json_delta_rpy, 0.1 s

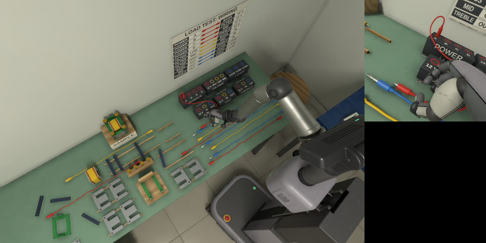R 522 -53 41, 10 48 -87, 99 -16 2, 10, tips 14 24 90, 15 56 92, 5 36 62, -8 33 55. Base. Camera 232 446 1329, 28 -28 -92, -69 -72 1

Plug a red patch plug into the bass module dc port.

{"arm": {"position": {"x": 1.6, "y": 5.6, "z": -4.7}, "rotation": {"roll": -0.3, "pitch": -1.7, "yaw": 0.1}, "grip": 0.13}}
